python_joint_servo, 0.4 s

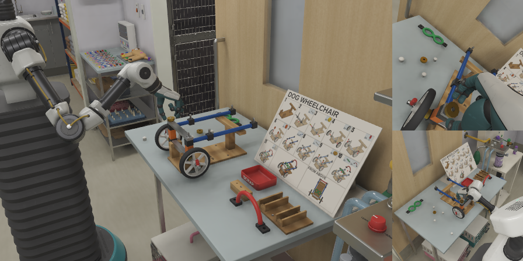R joints 13 34 115 30 -87 14, 480 -358 178, 0 0 -100, 100 -1 0, 36, tips 15 21 124, 24 72 125, 7 72 125, -10 40 66, -21 39 59. Torso joints 436. Base. Camera 0 -1630 734, 38 82 -42, 90 -44 -5
arm.servo_j([0.232, 0.589, 2.011, 0.525, -1.527, 0.243])
arm.gripper.move(0.036)
arm.move_thumb(0.015, 0.021, 0.124)
arm.move_index(0.024, 0.072, 0.125)
arm.move_middle(0.007, 0.072, 0.125)
arm.move_ring(-0.010, 0.040, 0.066)
arm.move_little(-0.021, 0.039, 0.059)
torso.move(0.436)
base.move(0.000, 0.000, 0.000)

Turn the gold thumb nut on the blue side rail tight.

arm.servo_j([0.219, 0.579, 2.005, 0.513, -1.510, 0.237])
arm.gripper.move(0.029)
arm.move_thumb(0.015, 0.027, 0.124)
arm.move_index(0.024, 0.067, 0.125)
arm.move_middle(0.007, 0.067, 0.125)
